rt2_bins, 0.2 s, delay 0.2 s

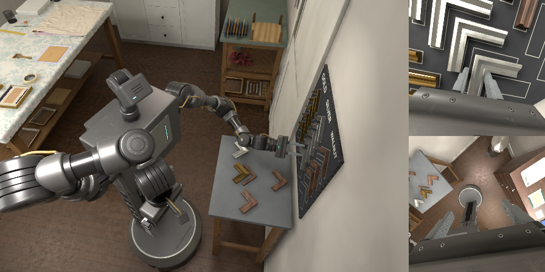R 393 -233 1476, 0 0 -100, 0 -100 0, 110. L 637 468 1128, 97 19 18, 26 -66 -71, 36. Base. Camera 643 -410 2198, -34 52 -79, 84 54 -1

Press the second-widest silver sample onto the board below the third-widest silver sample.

0 128 128 128 128 128 128 0 128 128 128 128 128 128 165 128 128 128
